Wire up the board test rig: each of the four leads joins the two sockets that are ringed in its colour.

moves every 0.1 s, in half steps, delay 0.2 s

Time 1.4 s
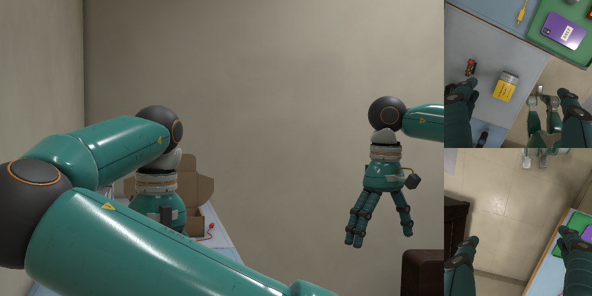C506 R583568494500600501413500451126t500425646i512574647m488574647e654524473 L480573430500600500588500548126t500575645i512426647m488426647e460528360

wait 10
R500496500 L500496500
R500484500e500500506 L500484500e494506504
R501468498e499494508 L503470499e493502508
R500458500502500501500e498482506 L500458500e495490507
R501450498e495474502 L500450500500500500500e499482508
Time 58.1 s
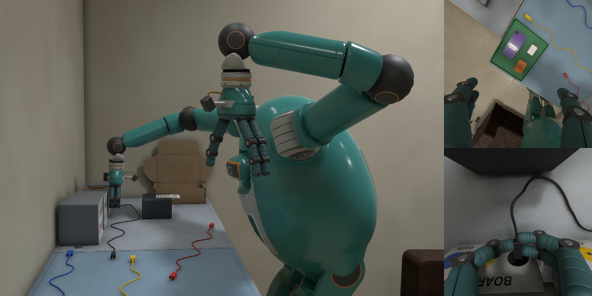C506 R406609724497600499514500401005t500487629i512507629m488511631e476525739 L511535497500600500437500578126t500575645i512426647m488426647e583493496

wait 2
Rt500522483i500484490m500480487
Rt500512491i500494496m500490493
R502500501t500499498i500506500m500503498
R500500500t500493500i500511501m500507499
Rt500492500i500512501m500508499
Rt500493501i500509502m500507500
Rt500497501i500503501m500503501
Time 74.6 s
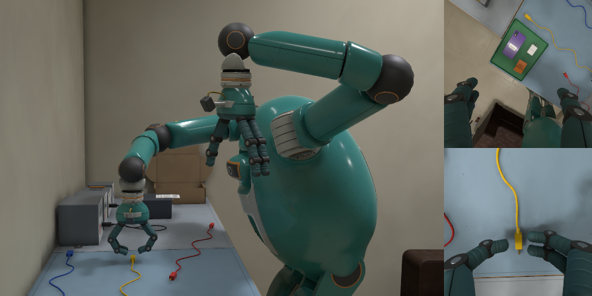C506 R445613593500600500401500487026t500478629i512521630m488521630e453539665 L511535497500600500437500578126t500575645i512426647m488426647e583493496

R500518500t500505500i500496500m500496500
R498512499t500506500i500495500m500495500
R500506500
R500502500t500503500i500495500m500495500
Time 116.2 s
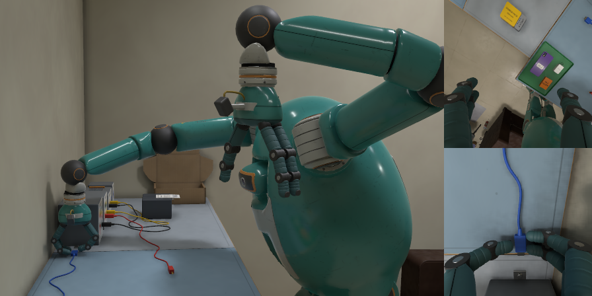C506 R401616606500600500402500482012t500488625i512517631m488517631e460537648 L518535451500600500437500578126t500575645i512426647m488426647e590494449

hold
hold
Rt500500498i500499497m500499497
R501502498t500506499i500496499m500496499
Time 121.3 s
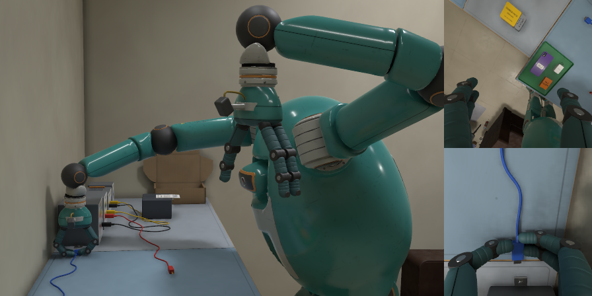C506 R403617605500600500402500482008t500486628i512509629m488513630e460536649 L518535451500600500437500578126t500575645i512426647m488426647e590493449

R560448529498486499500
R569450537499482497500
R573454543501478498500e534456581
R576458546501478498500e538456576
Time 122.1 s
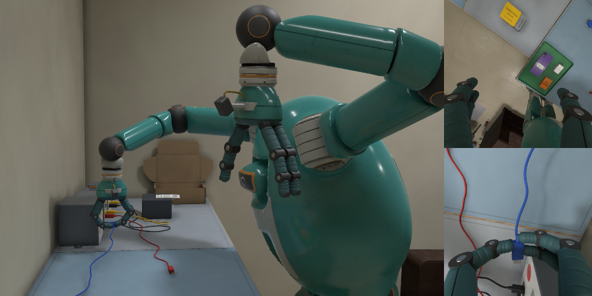C506 R429598620499600500409499459008t500486628i512509629m488513631e474520681 L518535451500600500437499578126t500575645i512426647m488426647e590493449

R576472557501478498500
R575472559499478497500
R574474563499482497500
R569476565
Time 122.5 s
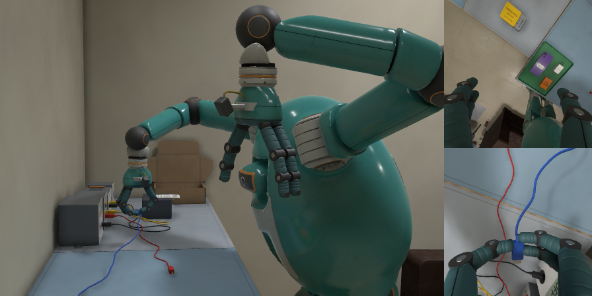C506 R446591632499600500417500444008t500486628i512509629m488513631e488513694 L518535451500600500437499578126t500575645i512426647m488426647e590493449

R556482564
R539486559
R522492541
R507498520
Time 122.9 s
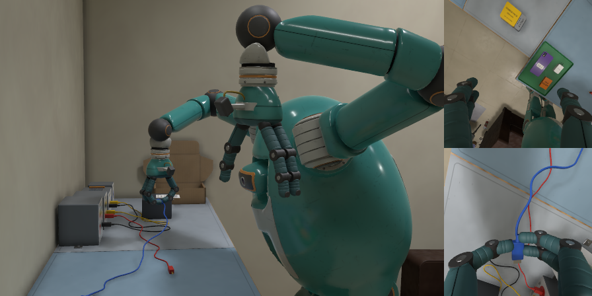C506 R460587645500600500420500440008t500486628i512509629m488513631e505507704 L518535451500600500437499578126t500575645i512426647m488426647e590493449

hold
hold
hold
B500499500
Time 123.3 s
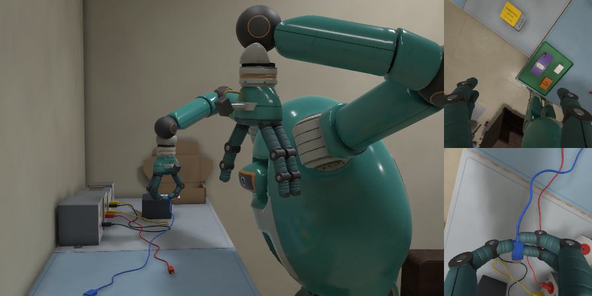C506 R461586650500600500420500440008t500486628i512509629m488513631e507506705 L518535451500600500437500578126t500575645i512426647m488426647e590493449

B500496500
R500500500 B500493500
B500489500
B500486500
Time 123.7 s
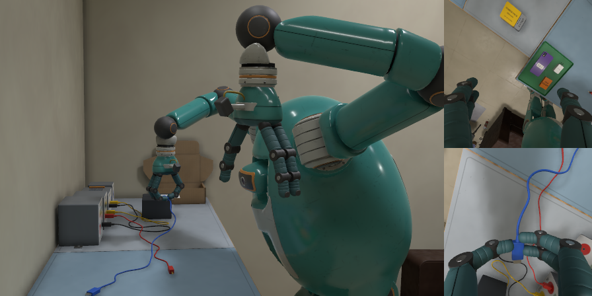C506 R461586650500600500420500440008t500486628i512509629m488513631e507506706 L518535451500600501437499578126t500575645i512426647m488426647e590493451

B499482500
B499479500
B500476500
B500473500
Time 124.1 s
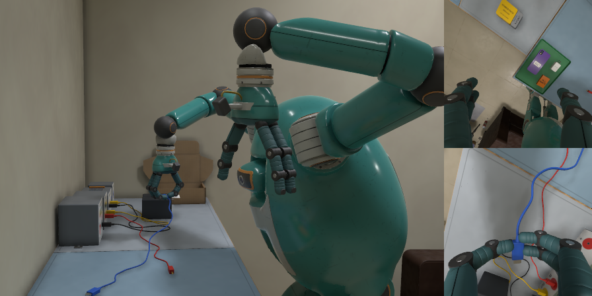C506 R460586657500600500420500440008t500486628i512509629m488513631e506506713 L517535458500600501437499578126t500575645i512426647m488426647e589493458

B499470500
B499468500
B499466500
B499465500
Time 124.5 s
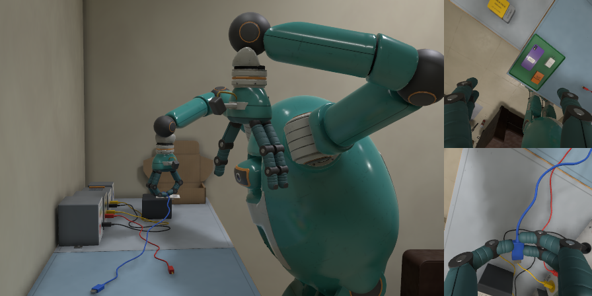C506 R459586669500600500420500440008t500486628i512509629m488513631e504506726 L515535470500600501437500578126t500575645i512426647m488426647e587493471

B500463500
B500462500
B499462500
B499461500
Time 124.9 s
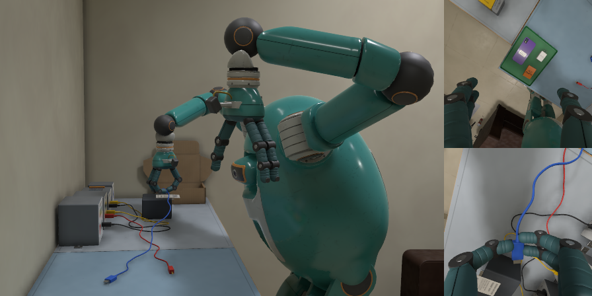C506 R457586684500600500420500440008t500486628i512509629m488513631e502506742 L513535486500600500437499578126t500575645i512426647m488426647e585493486

B499461500
B499462500
B499462500
B499463500
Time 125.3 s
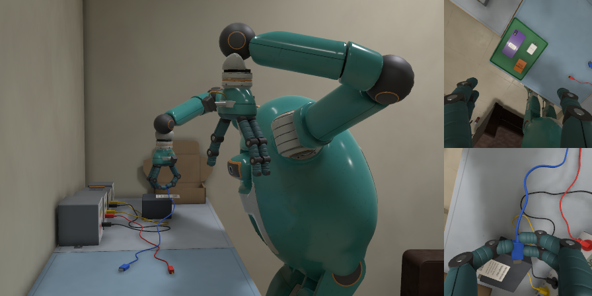C506 R454586701500600500420500440008t500486628i512509629m488513631e500506758 L511535503500600500437500578126t500575645i512426647m488426647e583493503

B499465500
B500467500
B500469500
B500471500
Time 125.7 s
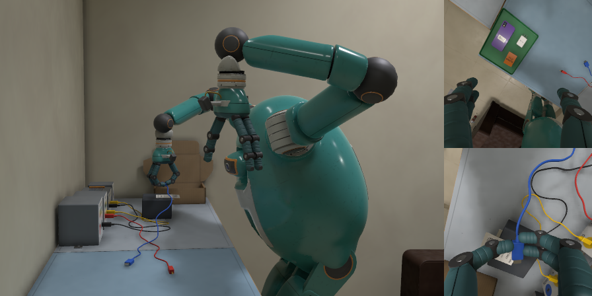C506 R452586717500600500420500440008t500486628i512509629m488513631e498506774 L509535518500600500437500578126t500575645i512426647m488426647e581493518

B499474500
B499477500
B499480500
B500483500
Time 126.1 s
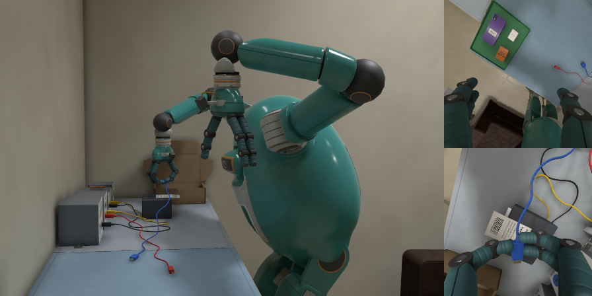C506 R451586729500600500420500440008t500486628i512509629m488513631e496506785 L507535530500600500437500578126t500575645i512426647m488426647e579493530

B500486500
B500490500
B500494500
hold
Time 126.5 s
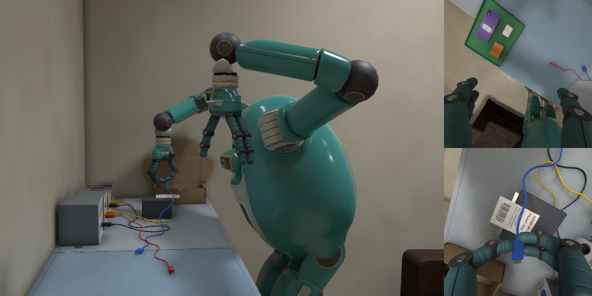C506 R450586736500600500420500440008t500486628i512509629m488513631e495506791 L506535537500600500437500578126t500575645i512426647m488426647e579493536

hold
hold
hold
hold
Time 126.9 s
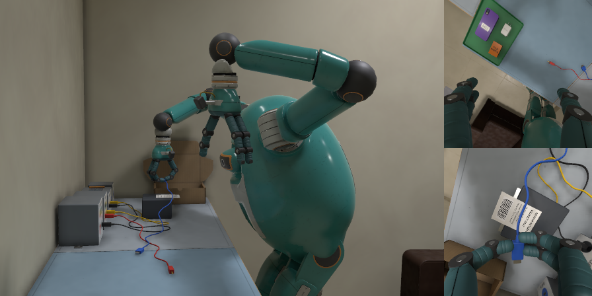C506 R450586736500600500420500440008t500486628i512509629m488513631e495506792 L506535538500600500437500578126t500575645i512426647m488426647e578493536

hold
R484500498500498500500
R465502496500494500500
R447504498500474500500
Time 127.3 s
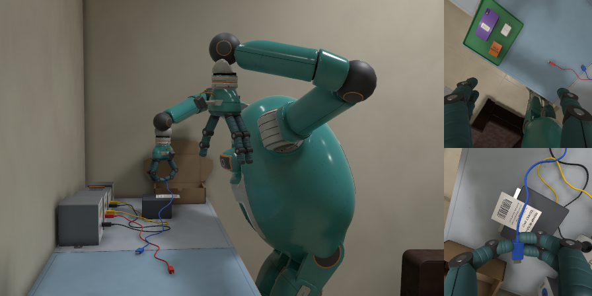C506 R449586737500600500420500440008t500486628i512509629m488513631e494506791 L506535538500600500437500578126t500575645i512426647m488426647e578493536

R437506500500454500500
R431512504499440502500
R429518510499434502500
R430524517500432500500
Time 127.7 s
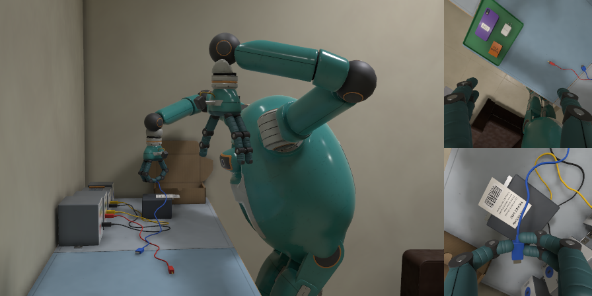C506 R437587736501600500437500422008t500486628i512509629m488513631e486510788 L506535538500600500437500578126t500575645i512426647m488426647e578493536

R434530523500432500500
R440536530499432502500
R447542534499434502500e477520486
R454548539499444502500e481520488
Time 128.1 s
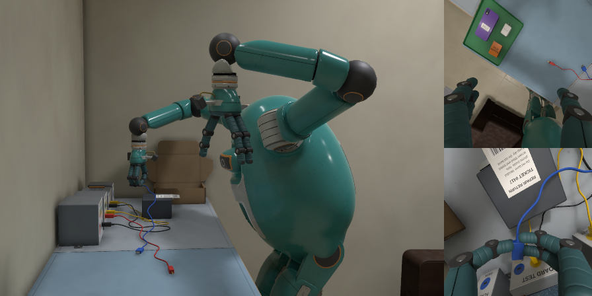C506 R423593740501600499482500402008t500486628i512509629m488513631e479516785 L506535538500600500437500578126t500575645i512426647m488426647e578493536

R458550539497456501500e483524489
R469546533489476500500
R480536522484492498500
R488524514486498498500
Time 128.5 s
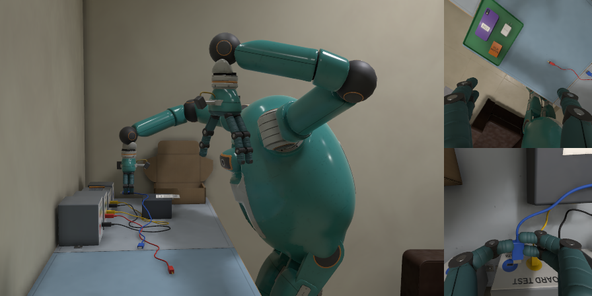C506 R413603748501600497519497402008t500486628i512509629m488513631e475521782 L506535538500600500437500578126t500575645i512426647m488426647e579493536

R493516506490500498500
R497510503494500500500
R498506499
R500502500498500499500
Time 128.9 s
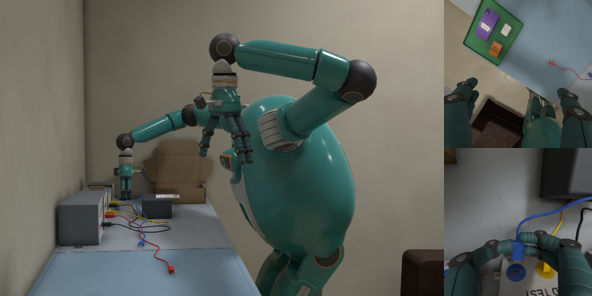C506 R411608751503599488520487403008t500486628i512509629m488513631e475524782 L506535538500600500437500578126t500575645i512426647m488426647e578493536

hold
R500500500
hold
hold
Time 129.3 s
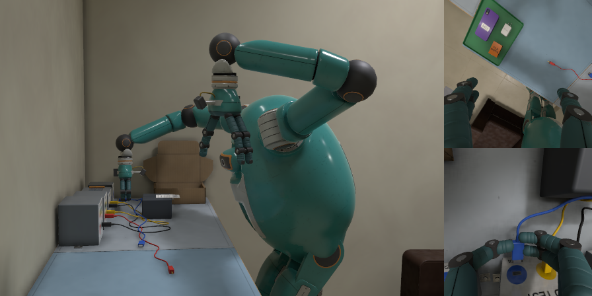C506 R410609751503599486521486403008t500486628i512509629m488513631e475524782 L506535538500600500437500578126t500575645i512426647m488426647e578493536

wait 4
R501500498
hold
hold
hold
R494498500502500501500
R487498499504500500500
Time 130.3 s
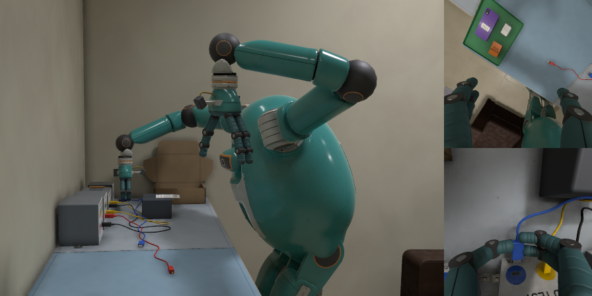C506 R411609750503599486521486403008t500486628i512509629m488513631e475524782 L506535538500600500437500578126t500575645i512426647m488426647e578493536

R484498498506500500500
R484498498504500500500
R486498498
R486500498
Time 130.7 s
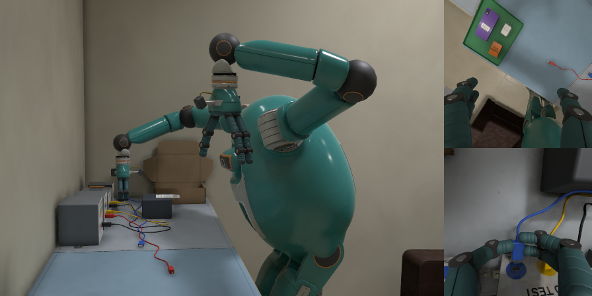C506 R408608750503599490520489403008t500486628i512509629m488513631e472525780 L506535538500600500437500578126t500575645i512426647m488426647e578493536

R486500498
R486500498
R484500498
R477498497
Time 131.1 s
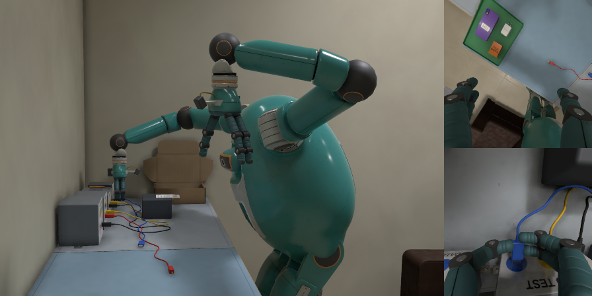C506 R405609750504599490520489403008t500486628i512509629m488513631e470526778 L506535538500600500437500578126t500575645i512426647m488426647e578493536

R470496494501500503500t500522484i500481488m500477486
R464496494
R461494495
R461492495
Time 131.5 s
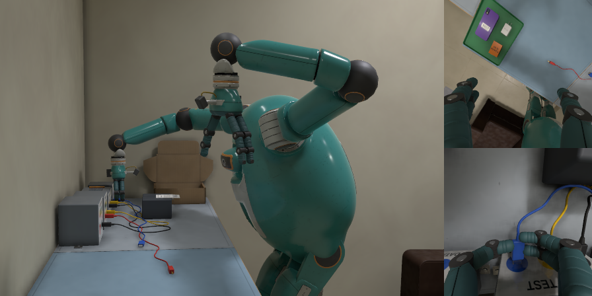C506 R404609750505599491520490403008t500487628i512510630m488514632e469528776 L507535538500600500438499578126t500575645i512426647m488426647e578493536

hold
hold
hold
R481490494
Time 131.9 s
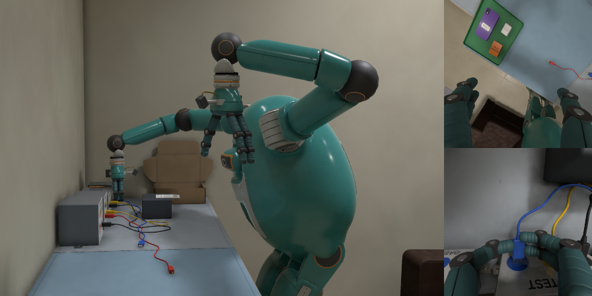C506 R404609750505599491521490403008t500487628i512510630m488514632e468528775 L507534538499600500438499578126t500575645i512426647m488426647e578493536

R496490494
R500492496t500523483i500480487m500476484
R500494496
R492494494
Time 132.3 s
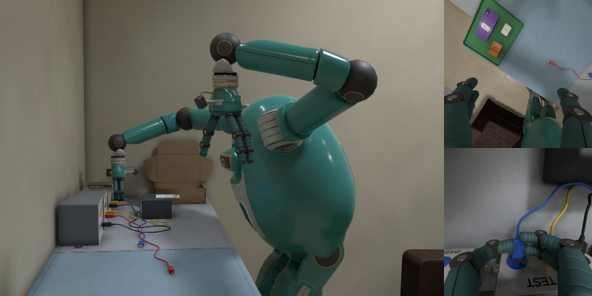C506 R404609750503599491521490403007t500487628i512509630m488513633e470527777 L506535538500600500437500578126t500575645i512426647m488426647e579493536

R481496492
R475494492
R469494492e483498482
R463494491
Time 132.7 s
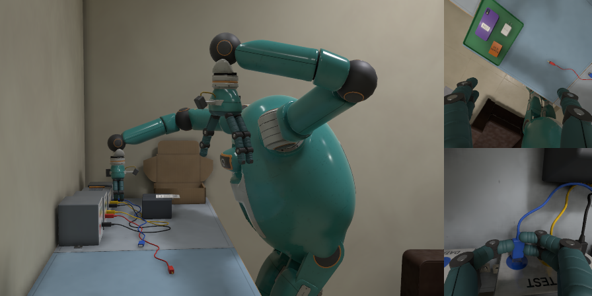C506 R404609750505599491520490403007t500487629i512509630m488513633e469528776 L507535538500600500437499578126t500575645i512426647m488426647e578493536

R458492491
R458492491
hold
hold
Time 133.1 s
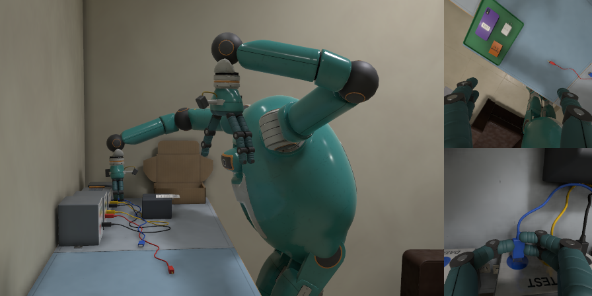C506 R404609750506599491521490403007t500487629i512510630m488514633e468527775 L507534538499600500438499578126t500575645i512426647m488426647e578493536

R479492494
R495492496
R499494497
R499494497
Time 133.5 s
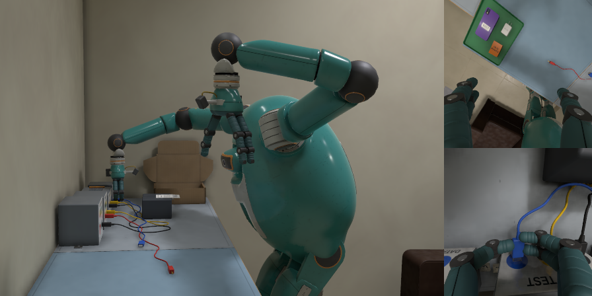C506 R404609750504599491521490403008t500487629i512509630m488513633e469526777 L506535538500600500437499578126t500575645i512426647m488426647e579493537

R491494496
R481496494
R474494494
R468494493
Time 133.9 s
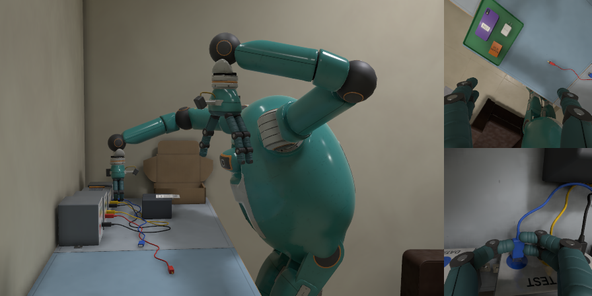C506 R404609750505599491520490403008t500487629i512509630m488513633e469527776 L506535538500600500437500578126t500575645i512426647m488426647e578493536

R462494493
R458492491
R458492491
hold
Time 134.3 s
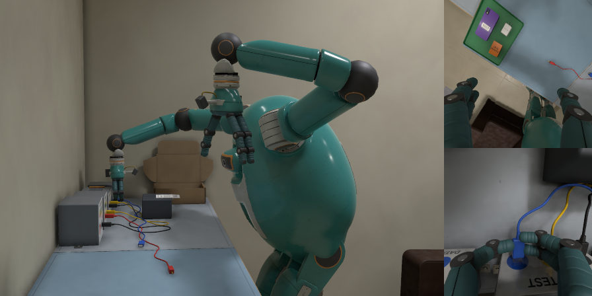C506 R404609750506599491521490403008t500487629i512510630m488514633e468528775 L507535538499600500438499578126t500575645i512426647m488426647e578493536

hold
R477494493
R494494493
R500496496
R500496496
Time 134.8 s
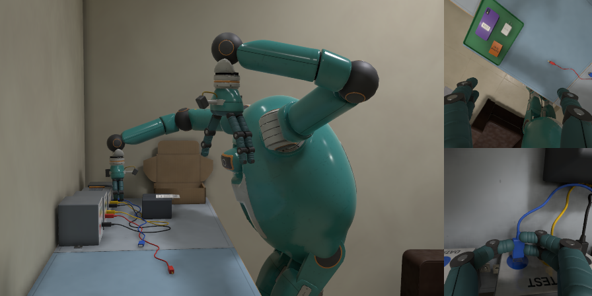C506 R404609750504599491521490403008t500487629i512510630m488513633e469527777 L507535538500600500437499578126t500575645i512426647m488426647e579493537

R492496494
R481496492
R475496492
R469496492
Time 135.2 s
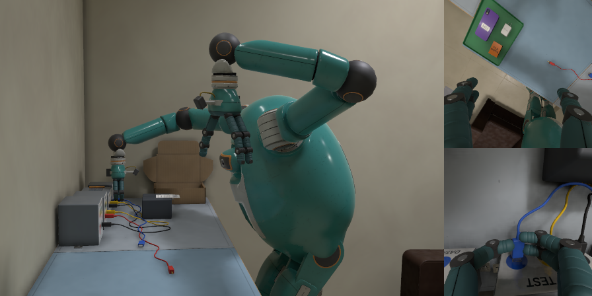C506 R404609750504599491520490403008t500487629i512510630m488513633e469527776 L506535538500600500437500578126t500575645i512426647m488426647e578493536

R463494491
R457494489
hold
hold
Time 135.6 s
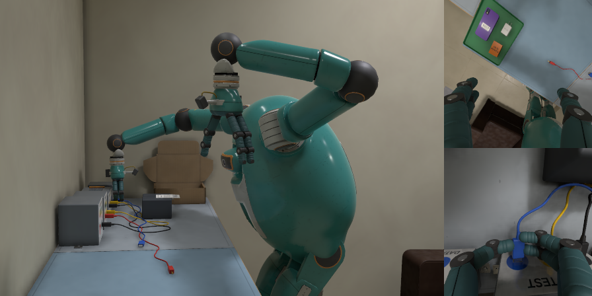C506 R404609750506599491520490403008t500487629i512510630m488514633e468528775 L507535538499600500438499578126t500575645i512426647m488426647e578493536

hold
R480496496e498490499
R498498499
R503500499499502502500
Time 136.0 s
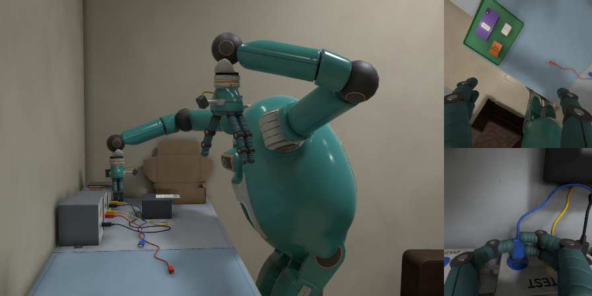C506 R404609750505599491521490403008t500487629i512510630m488513633e469527776 L507534538499600500437499578126t500575645i512426647m488426647e578493536

R504500500
R509498499
R514500502
R518500503
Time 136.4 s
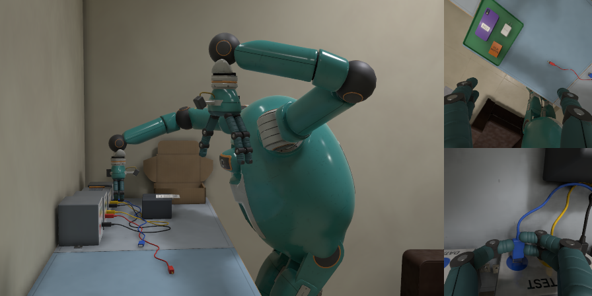C506 R404609750503599490520490403008t500487629i512509630m488513633e470526778 L506535538500600500437500578126t500575645i512426647m488426647e578493537

R520500504
R516500502
R513500501
hold
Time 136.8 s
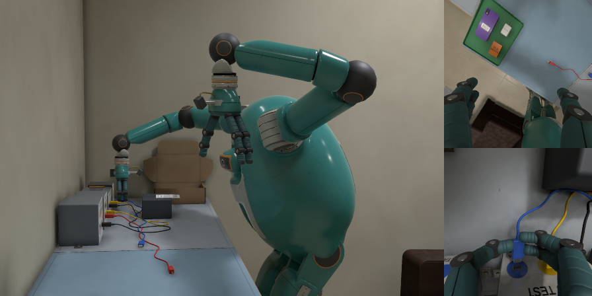C506 R408609750503599490520490403008t500487629i512509630m488513633e473525780 L506535538500600500437500578126t500575645i512426647m488426647e578493536

hold
hold
hold
hold
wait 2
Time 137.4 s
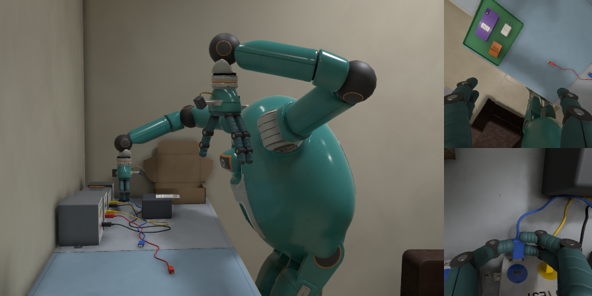C506 R410609751503599490520490403008t500487629i512509630m488513633e474524781 L506535538500600500437500578126t500575645i512426647m488426647e578493536

R502500501
hold
hold
hold
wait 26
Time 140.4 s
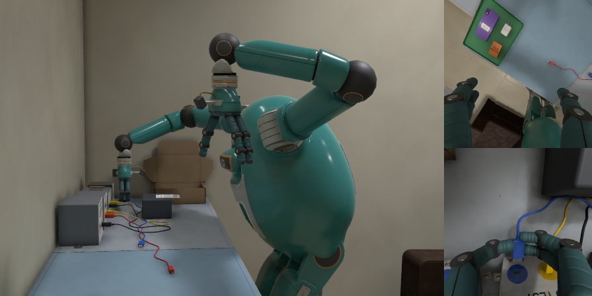C506 R410609751503599490520490403007t500487629i512509630m488514633e474524781 L506535538500600500437500578126t500575645i512426647m488426647e578493536

hold
hold
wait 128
R496498500495500496500
R492498499488498493500
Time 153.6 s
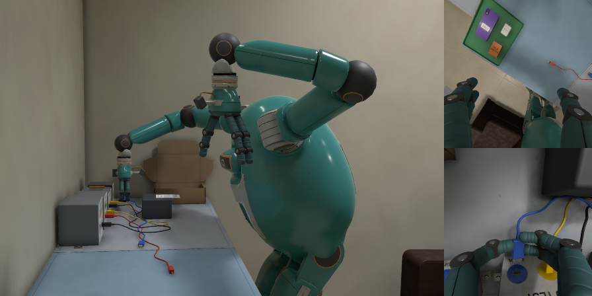C506 R410609751503599490520490403007t500487629i512509630m488514633e474524781 L506535538500600500437500578126t500575645i512426647m488426647e578493536

R490500498484498491500
R487498499485500494500
R486498498489500495500
R486498498491498496500
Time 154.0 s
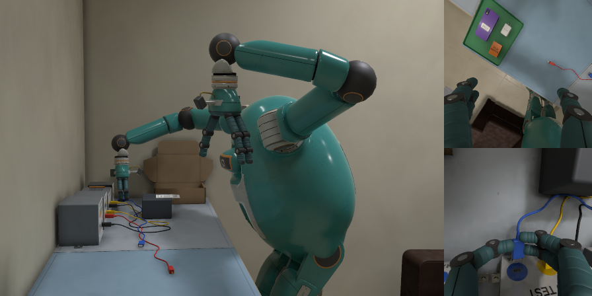C506 R408609750508598480520479404007t500487629i512509630m488514633e472527779 L506535538500600500437500578126t500575645i512426647m488426647e578493536

R488500497
R490500498
R490500498
R490500498
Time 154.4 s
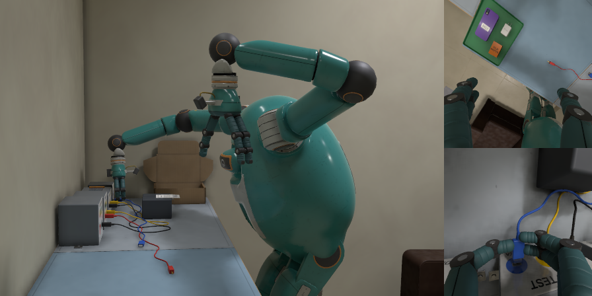C506 R405608750510597476520475405007t500487629i512509630m488514633e469529777 L506535538500600500437500578126t500575645i512426647m488426647e578493536

R491500501
R492498499
hold
hold
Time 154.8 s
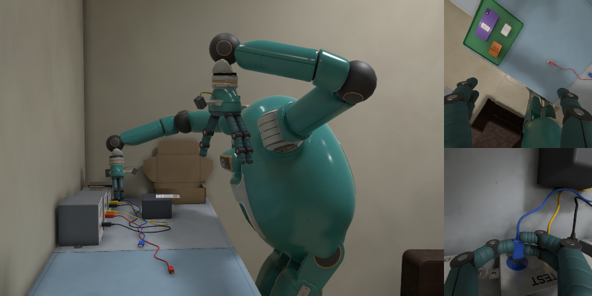C506 R404609750511597476520475405007t500487629i512509630m488514633e468530776 L506535538500600500437500578126t500575645i512426647m488426647e578493536

hold
R498498499
R502498501
R502500501
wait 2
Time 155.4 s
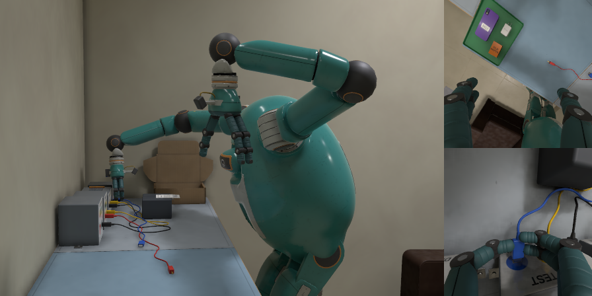C506 R404609750510597476521475405007t500487629i512509630m488514633e469530776 L506535538500600500437500578126t500575645i512426647m488426647e578493536

R497500501
R494500500
R492498499
hold
hold
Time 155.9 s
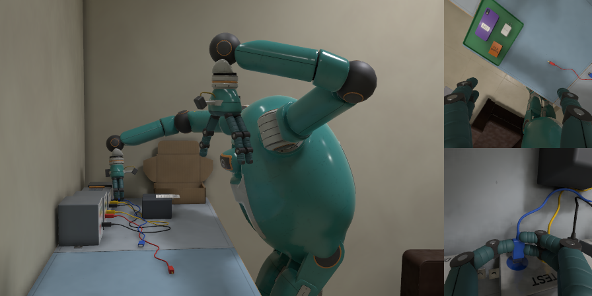C506 R404609750511597476521475405007t500487629i512509630m488514633e468530776 L506535538500600500437500578126t500575645i512426647m488426647e578493536

hold
R497498501
R500498500
hold
R496498500
R489498500
